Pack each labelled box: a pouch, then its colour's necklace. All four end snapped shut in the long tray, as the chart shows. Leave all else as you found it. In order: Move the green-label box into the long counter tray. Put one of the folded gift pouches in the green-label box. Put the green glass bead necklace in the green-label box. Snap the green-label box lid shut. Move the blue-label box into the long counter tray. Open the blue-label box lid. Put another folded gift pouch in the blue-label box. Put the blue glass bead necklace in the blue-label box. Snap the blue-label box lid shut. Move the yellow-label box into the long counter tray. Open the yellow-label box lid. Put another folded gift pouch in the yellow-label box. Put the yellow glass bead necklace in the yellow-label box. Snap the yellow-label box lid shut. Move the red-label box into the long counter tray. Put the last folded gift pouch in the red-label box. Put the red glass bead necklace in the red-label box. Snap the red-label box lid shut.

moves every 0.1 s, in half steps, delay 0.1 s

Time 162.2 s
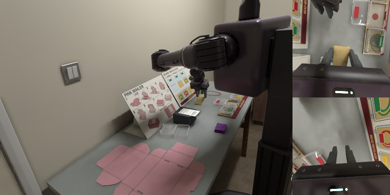C521 R589634576500600500444500583024e655541550 L583622541523592530580500440046e515540471

B482459499
B480454499
B478450499
B477448499
B478447499
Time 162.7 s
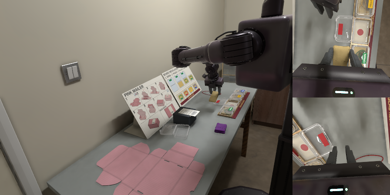C521 R618634583500600500444500583024e679541556 L611622549523593530580500440046e540540477

B479449499
B479452499
B481458499
L496498495500500500500 B485465499
B488473500
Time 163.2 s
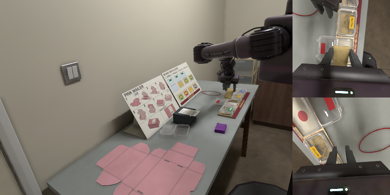C521 R646634591500600500445500583024e708541563 L640622556523593530579500439046e568540485

L495498497 B492481500
B496491500
hold
hold
hold
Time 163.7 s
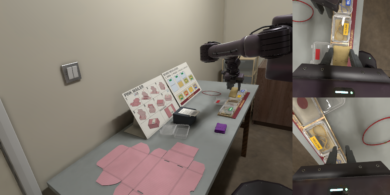C521 R653634592500600500445500583024e717541566 L646622558523593530579500439046e577540487

hold
hold
R488502518 L503520503
R469506538500502500500 L500542506
R460508549 L498552509
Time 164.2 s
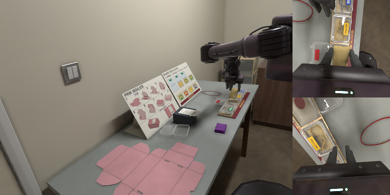C521 R652635594500600500445500583024e715541566 L647624558523593530579500439046e578541488

R459512553 L500552506
R463518552502502499500 L502554499
R469526544 L498552492
R482542524501502502500 L494536487
R493554506 L489518482500500500525
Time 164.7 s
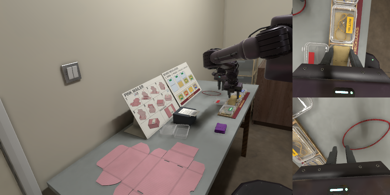C521 R641641609500600500446500584024e696544566 L646640560523593529579500439046e582549488

R500550500 L492506488
R501536498502500499500
R501518496
R501504496
hold
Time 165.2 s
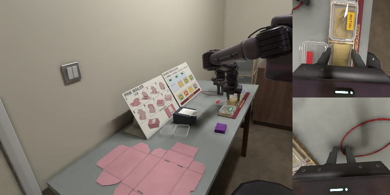C521 R641651610500600500447500585024e689550563 L645642558523593529579500439066e581551487

R501498496500500500476
hold
hold
hold
hold
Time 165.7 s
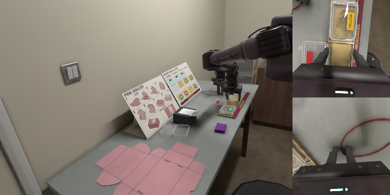C521 R641651610500600500447500585023e689550563 L645642558523593529579500439071e581551487

hold
hold
hold
L499492496e501490504
L499464496
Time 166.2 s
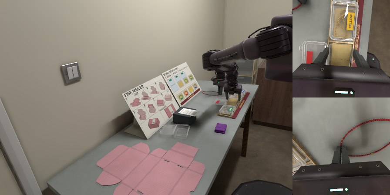C521 R641651610500600500447500585003e689550563 L645642558523593529579500439071e581551487

L496438493501502502500
L471448471502512506500
R501494496 L443472445504522507500
R499476496 L429484433505528509500e430466457
R494454500 L428486429503530512500
